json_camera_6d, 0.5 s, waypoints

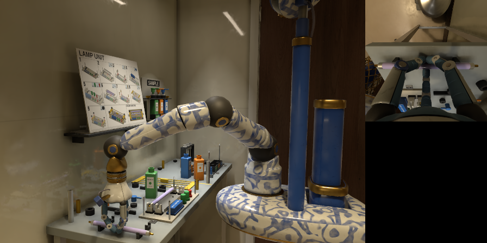R -202 329 893, 0 100 8, -63 -6 77, 12, tips 0 -9 147, 7 4 148, -22 13 147. Base. Camera 430, 0 -100 -8
{"arm": {"position": [-0.202, 0.329, 0.893], "rotation": [-0.777, 0.052, -0.627, -0.630, -0.064, 0.774], "gripper": 0.012, "thumb": [0.000, -0.009, 0.147], "index": [0.007, 0.004, 0.148], "middle": [-0.022, 0.013, 0.147]}, "base": [0.000, 0.000, 0.000]}

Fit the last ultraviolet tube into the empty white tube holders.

{"arm": {"position": [-0.202, 0.328, 0.893], "rotation": [-0.777, 0.052, -0.627, -0.630, -0.064, 0.774], "gripper": 0.000, "thumb": [0.000, 0.005, 0.140], "index": [-0.006, -0.003, 0.138], "middle": [-0.007, 0.004, 0.140]}, "base": [0.000, 0.000, 0.000]}
